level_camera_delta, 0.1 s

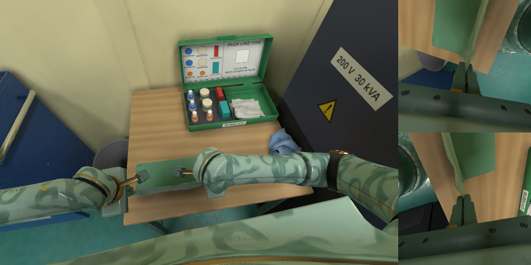R 35 550 196, 1 97 26, -17 -25 95, 2. L -211 553 155, 0 97 26, 17 25 -95, 2. Base. Head -11 56. Camera 687, 0 83 56, 100 0 0

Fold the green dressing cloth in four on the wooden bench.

R500504496499500500503 L501504496499500500503 E500500
